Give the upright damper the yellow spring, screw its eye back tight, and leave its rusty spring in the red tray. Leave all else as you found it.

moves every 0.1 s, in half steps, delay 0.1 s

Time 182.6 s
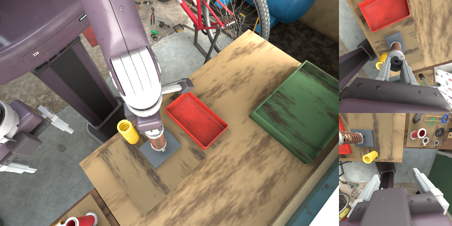C565 R430599275500600500441500419094e403483303 L483614293500600500525500403029e463510340

L499498504502390500500
L499498504502386500500
L499498504502386498500
L499498504502388500500
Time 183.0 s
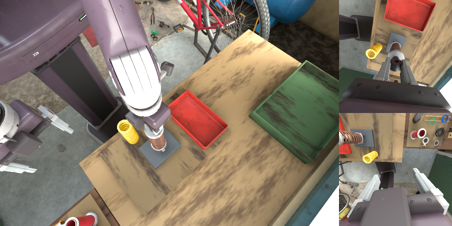C565 R430599275500600500441500419094e403483303 L483614293500600499588500452029e463510340

L499496504500388500500
L499496504500386500500
L499496504502386500500
L499496504502386500500
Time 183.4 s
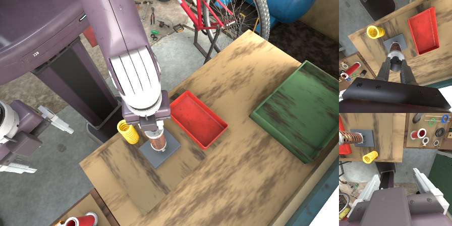C565 R430599275500600500441500419094e403483303 L483614293500600499594500535029e463510340

L499496504502388500500
L499496504500388498500
L499496504502386498500
L499494504502386500500
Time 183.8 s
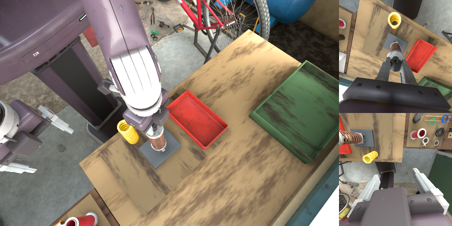C565 R430599275500600500441500419094e403483303 L483614293500600499535501594029e463510340

L499494504502388498500
L499494504502388498500
L499494504500386500500
L499494504500386500500
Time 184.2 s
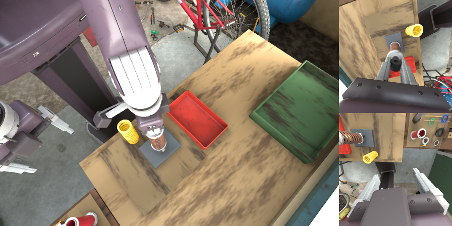C565 R430599275500600500441500419094e403483303 L483614293500600500452500588029e463510341

L499494504502388498500
L499494504502388498500
L499494504500386498500
L499492504500394498500
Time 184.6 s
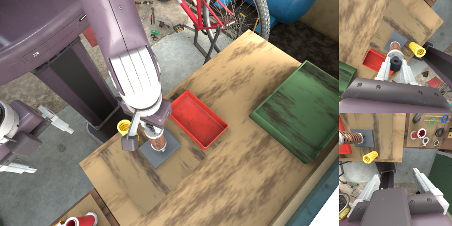C565 R430599275500600500441500419094e403483303 L483614293500600500402500522029e463510341

L499492504502434500500
hold
L499494504500496498500
hold
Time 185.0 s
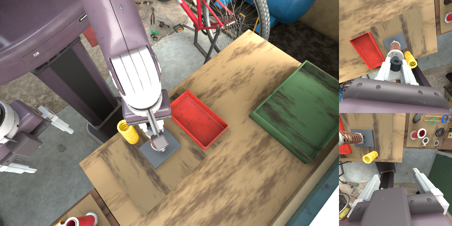C565 R430599275500600500441500419094e403483303 L483614293500600500402499482029e463510341

hold
L499494504500502500518
hold
hold
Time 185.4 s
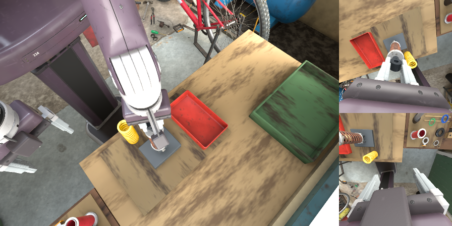C565 R430599275500600500441500419094e403483303 L483613293499600500402499481047e463510341

hold
L500498502500508500500
L500498502500548500500
L500498502500590500500
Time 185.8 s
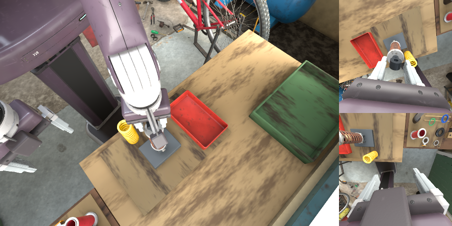C565 R430599275500600500441500419094e403483303 L483613293500600500401500489047e463510341

L498500502500608500500
L498500502500612500500
L500498502498614500500
L501498504498614502500
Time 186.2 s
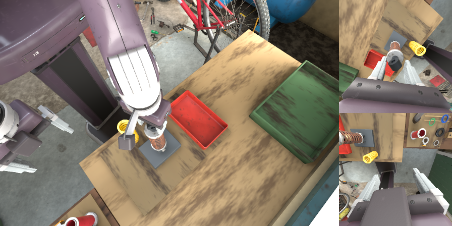C565 R430599275500600500441500419094e403483303 L483613293500600500423500564047e463510341

L499500504500612502500
L499500504500612500500
L498498502500614500500
L498498502500614502500
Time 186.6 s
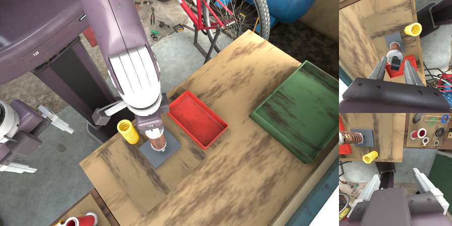C565 R430599275500600500441500419094e403483303 L483613293500600500498500600047e463510341

L500498502500612502500
L501500504500612500500
L501500504498614500500
L498498502498614502500
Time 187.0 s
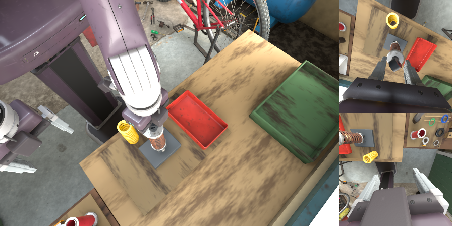C565 R430599275500600500441500419094e403483303 L483613293500600500575500567047e463510341

L498498502500612500500
L498498502500612500500
L500498502500614500500
L500498502500614500500
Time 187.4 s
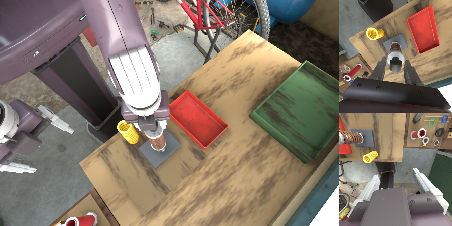C565 R430599275500600500441500419094e403483303 L483613293500600500599500487047e463510341

L498500502500612500500
L499500504500612502500
L501498504500612502500
L500498502498606500460
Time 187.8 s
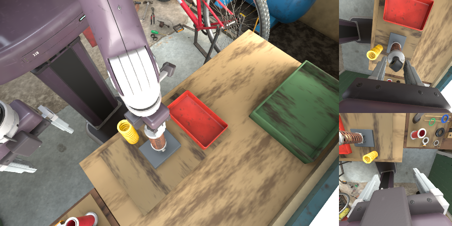C565 R430599275500600500441500419094e403483303 L483614293500600500555501417047e463511341

L498498502498566500460
L498498502500522500460
hold
hold
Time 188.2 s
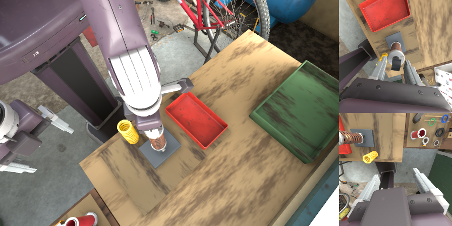C565 R430599275500600500441500419094e403483303 L483614293500600500518500402047e463511341

hold
L499498504500500500477
hold
L499498504500492500500
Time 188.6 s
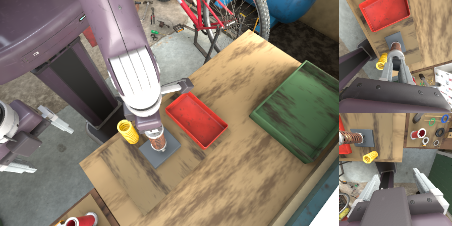C565 R430599275500600500441500419094e403483303 L483614293500600500519500402020e463511341

L499498504500452500500
L499498504500410500500
L499498504500392500500
L499498504502388500500
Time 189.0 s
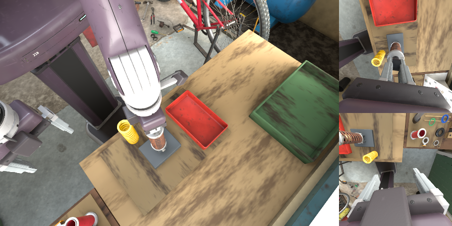C565 R430599275500600500441500419094e403483303 L483614293500600499560500420020e463511341

L499498504502386500500
L499496504502386500500
L499496504502388500500
L499496504502388500500
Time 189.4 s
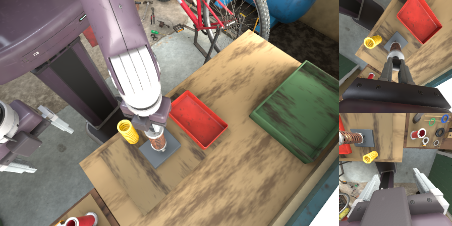C565 R430599275500600500441500419094e403483303 L483613293500600499600500493020e463510341

L499496504502386500500
L499496504502386500500
L499496504502388500500
L499496504502388500500
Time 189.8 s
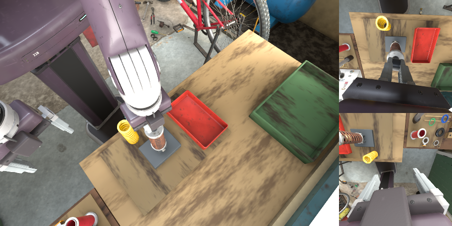C565 R430599275500600500441500419094e403483303 L484613293500600499571501571020e463511341

L499496504502386500500
L499494504502386500500
L499494504502386500500
L499494504502388500500
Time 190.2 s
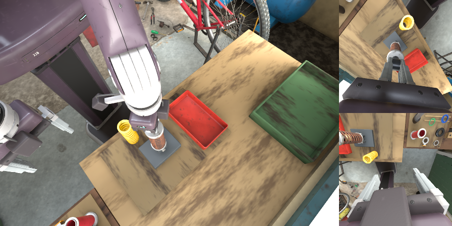C565 R430599275500600500441500419094e403483303 L484613293500600499504501600020e463511341

L499494504502388500500
L499494504502386500500
L499494504502386500500
L499494504502388500500
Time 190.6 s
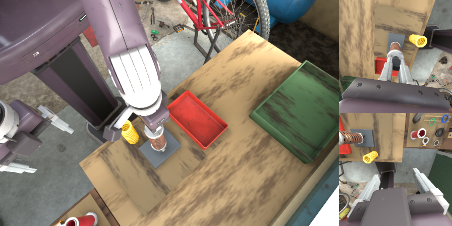C565 R430599275500600500441500419094e403483303 L484613293500600499420501560020e463510341

L499492504502388500500
L499492504502394500500
L499492504502434500500
L499492504502476500500
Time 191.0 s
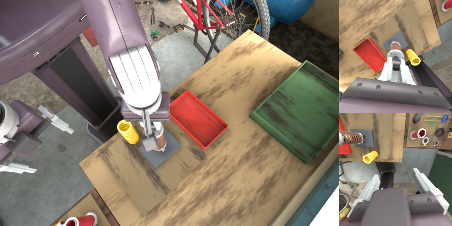C565 R430599275500600500441500419094e403483303 L483613293500600499401500486020e462510341

hold
hold
L499492504502500500527
hold
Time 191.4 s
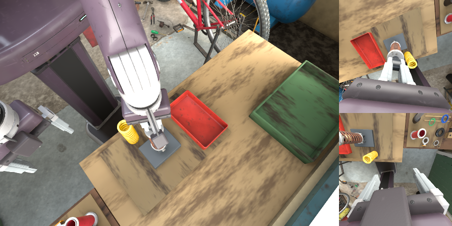C565 R430599275500600500441500419094e403483303 L483613293500600499402500481020e462510341

L499494504
hold
L500502502500508502500
L500500502500548502500
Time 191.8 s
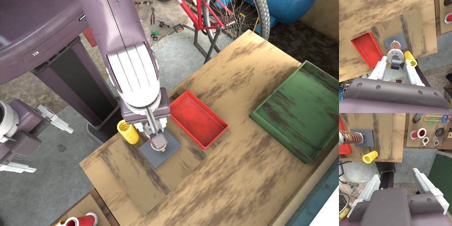C565 R430599275500600500441500419094e403483303 L483612293500600500402500482047e462510341

L499500504500590500500
L497500505500610500500
L499498504500614500500
L500498502500614502500
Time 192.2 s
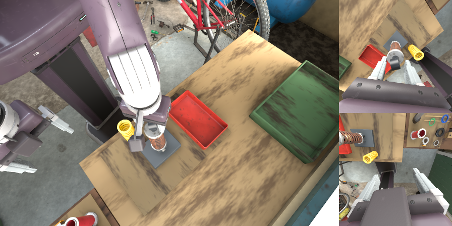C565 R430599275500600500441500419094e403483303 L483613293500600500411500547047e462510341

L500500502500612502500
L499500504498612502500
L499498504498614502500
L498498502500614500500
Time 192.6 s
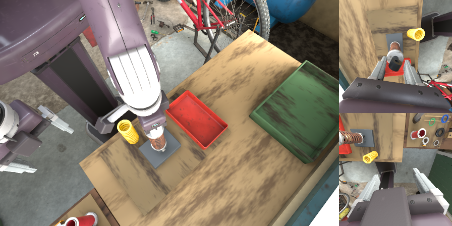C565 R430599275500600500441500419094e403483303 L483613293500600500477500597047e463511341

L498498502500612500500
L500498502500612500500
Re500500500 L500498502500612502500e503496495
L501500504500614502500
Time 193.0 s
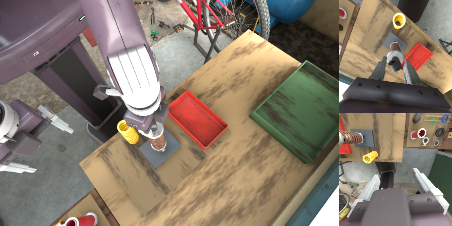C565 R430599275500600500441500419094e403483303 L483613293500600500559500581047e463510341

L501500504498614500500
L498500502498612500500
L498498502500612500500
L499498504500614500500
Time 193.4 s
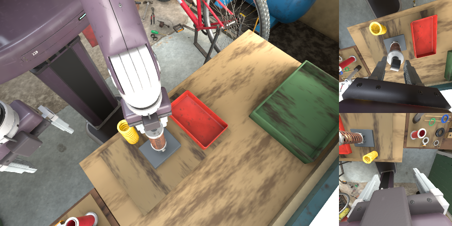C565 R430599275500600500441500419094e403483303 L484613293500600499598500519047e463510341

L499498504500614502500
L498498502500612502500
L500498502500612500500
L500500502498614500500
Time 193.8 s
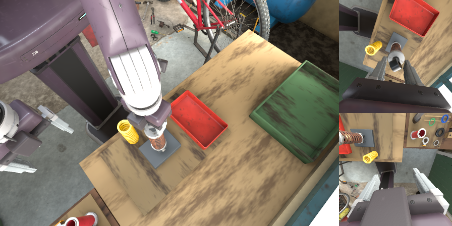C565 R430599275500600500441500419094e403483303 L483613293500600500572500430047e463510341

L498498502498606500460
L498498502500564500460
L499498504500522500469
hold
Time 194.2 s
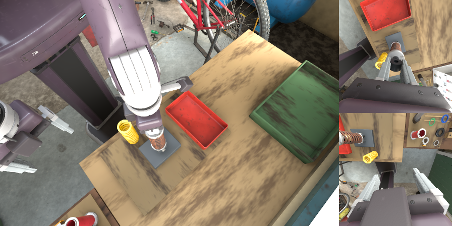C565 R430599275500600500441500419094e403483303 L483613293500600500519500402029e463510341

L499498504500492500500
L499498504500452500500
L499498504500410500500
L499498504500390498500
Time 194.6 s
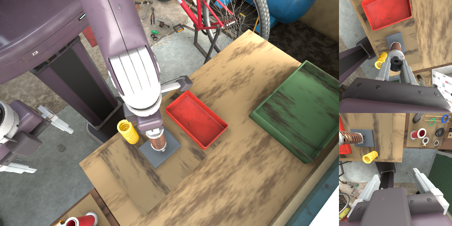C565 R430599275500600500441500419094e403483303 L483613293500600500541500409029e463510341

L499496504500386498500
L499496504500386500500
L499496504500386500500
L499496504500386500500
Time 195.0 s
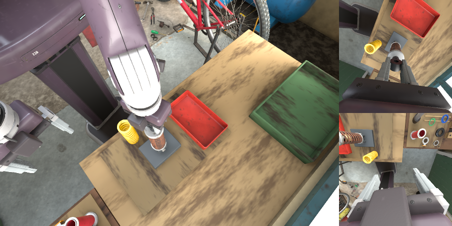C565 R430599275500600500441500419094e403483303 L483613293500600500596500472029e463510341

L499496504502386500500
L499496504502386500500
L499496504500388498500
L499494504500388498500
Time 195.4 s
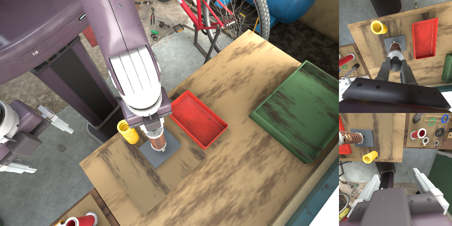C565 R430599275500600500441500419094e403483303 L483613293500600500584500554029e463510341

L499494504502386498500
L499494504502386500500
L499494504500388498500
L499494504500388498500
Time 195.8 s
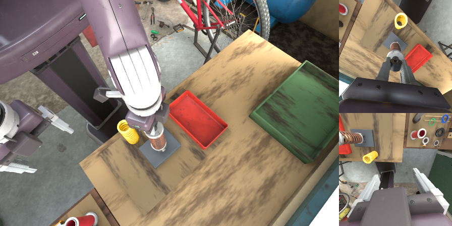C565 R430599275500600500441500419094e403483303 L484613293500600500514500599029e463510341

L499494504500386500500
L499494504502386500500
L499494504502386498500
L499492504502386498500
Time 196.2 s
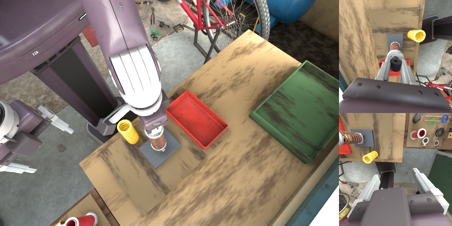C565 R430599275500600500441500419094e403483303 L484613293500600500435500576029e463510341

L499492504500388500500
L499492504500388498500
L499492504502394498500
L499492504500434500500
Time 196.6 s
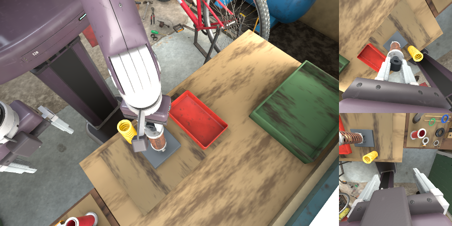C565 R430599275500600500441500419094e403483303 L483613293500600500400500501029e463510341

L499492504500476500500
hold
hold
L499492504500502500518
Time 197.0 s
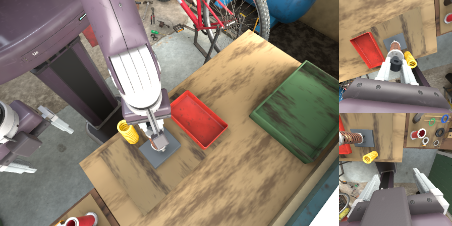C565 R430599275500600500441500419094e403483303 L483613293500600500402499481029e463510341

hold
hold
L500500502
L500500502500508500500
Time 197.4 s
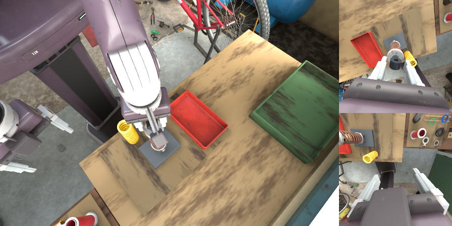C565 R430599275500600500441500419094e403483303 L483612293500600499402500482047e462510341

L500500502500548500500
L498500502500590500500
L498498502500608500500
L499498504500612500500
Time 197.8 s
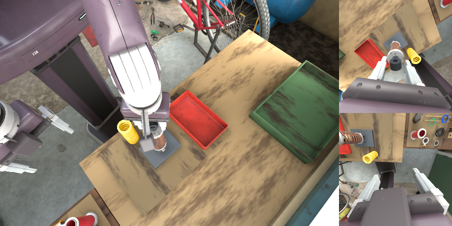C565 R430599275500600500441500419094e403483303 L483612293500600500404500527047e462510341

L499498504500614500500
L500500502500614502500
L500500502500612502500
L501498504498612502500
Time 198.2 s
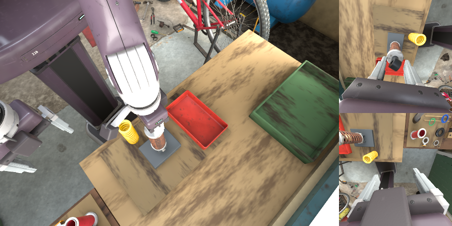C565 R430599275500600500441500419094e403483303 L483613293500600500457500590047e462510341

L499498504498614502500
L498498502500614500500
L498500502500612500500
L498500502500612502500
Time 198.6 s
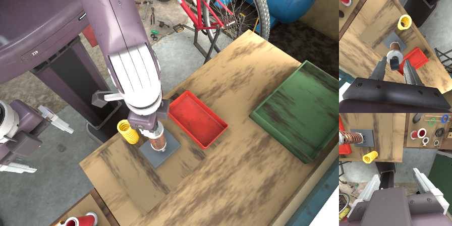C565 R430599275500600500441500419094e403483303 L483613293500600500540500591047e462510341

L500498502500614502500
L500498502498614500500
L499500504498612500500
L499498504500612500500
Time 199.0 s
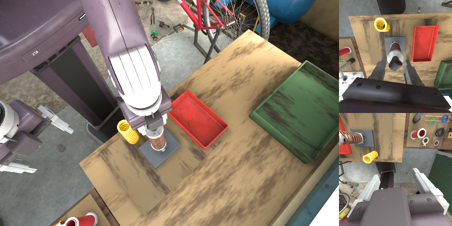C565 R430599275500600500441500419094e403483303 L483613293500600500596500529047e463510341

L498498502500612500500
L500498502500614500500
L500500502500614500500
L500498502500612500500
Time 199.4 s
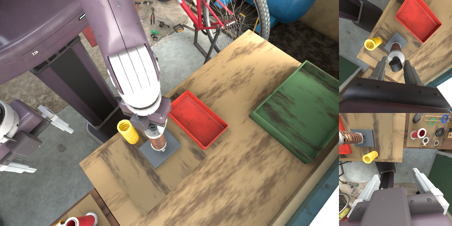C565 R430599275500600500441500419094e403483303 L483613293500600500585500447047e462511341

L498498502500612502500
L499498504498606502460
L499500504498566500460
L498498502500522500464
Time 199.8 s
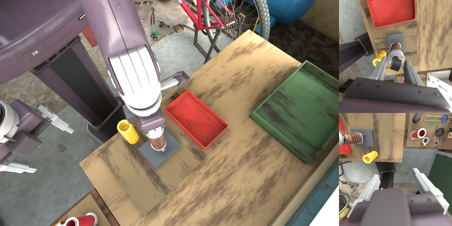C565 R430599275500600500441500419094e403483303 L483613293500600500522500403022e463511341

L499498504
L499498504500492500500
L499498504500452500500
L499498504502410500500
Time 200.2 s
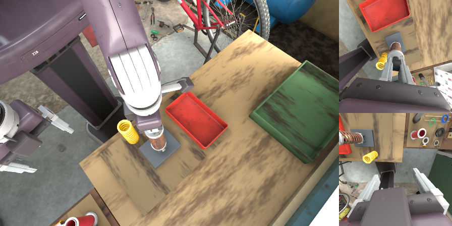C565 R430599275500600500441500419094e403483303 L484613293500600499525499403020e463511341

L499496504502390500500
L499496504502386500500
L499496504502386500500
L499496504502388500500
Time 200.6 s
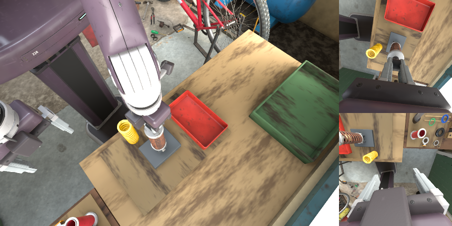C565 R430599275500600500441500419094e403483303 L484613293500600499588500452020e462510341

L499496504502388500500
L499496504502386500500
L499496504502386500500
L499496504502388500500
